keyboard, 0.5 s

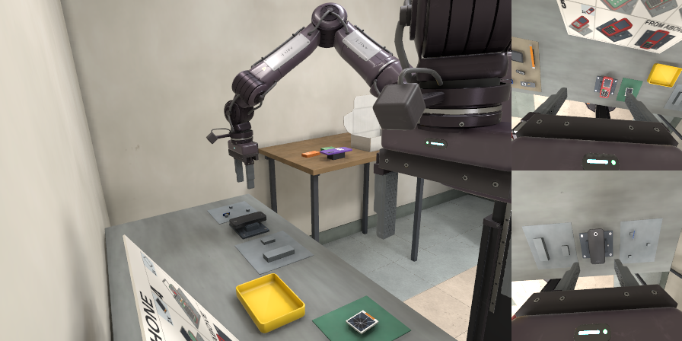R -53 308 914, 0 100 0, -45 0 89, 65. L 164 172 272, 0 100 0, -52 0 85, 110. Base. Camera 466, -2 29 96, 100 7 0

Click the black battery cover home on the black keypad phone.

esc
